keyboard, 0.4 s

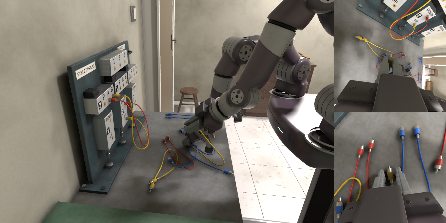R 95 574 898, -37 77 53, 82 0 57, 29. L 73 363 659, -58 67 47, 12 -49 86, 12. Base. Camera 592, 0 42 91, 100 0 0

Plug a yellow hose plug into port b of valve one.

R> f1 x29 L> x12
